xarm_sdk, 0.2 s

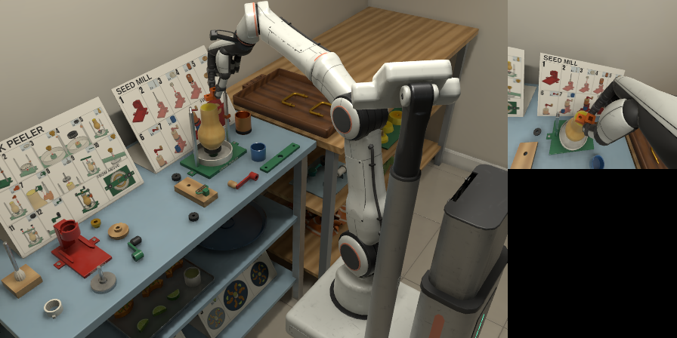R 675 -118 269, 11 24 -97, 91 -41 0, 8, tips 21 45 176, 22 85 178, 10 64 89, -14 61 80, -31 60 72. Base. Camera -325 853 985, 53 -60 -59, -77 -64 -4
arm.set_servo_cartesian([675.0, -118.1, 269.5, -179.9, -15.1, 65.7])
arm.set_gripper_position(47)
arm.move_thumb(21.2, 45.5, 176.3)
arm.move_index(22.4, 84.8, 178.1)
arm.move_middle(9.6, 63.9, 88.9)
arm.move_ring(-14.2, 61.1, 79.8)
arm.move_little(-31.3, 59.8, 72.4)
base.move(0.0, 0.0, 0.0)

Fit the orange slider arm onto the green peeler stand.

arm.set_servo_cartesian([684.5, -139.4, 279.8, -180.0, -15.5, 71.9])
arm.set_gripper_position(0)
arm.move_thumb(23.1, 63.8, 170.5)
arm.move_index(25.3, 66.6, 171.9)
arm.move_middle(9.5, 63.0, 89.4)
arm.move_ring(-14.5, 60.7, 79.8)
arm.move_little(-30.7, 59.8, 72.6)
